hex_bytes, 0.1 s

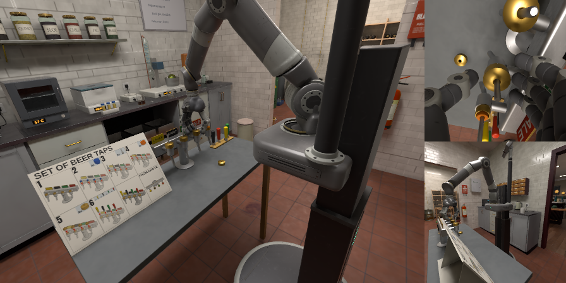R -106 374 980, 0 100 1, -90 -1 44, 48, tips 0 -37 176, 30 34 178, 0 35 178, -30 34 178. Base. Camera 1392, -3 42 91, 100 6 0

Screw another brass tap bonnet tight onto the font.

8017F98007FF80056AAFB800800800800800800800800800800800800800800800
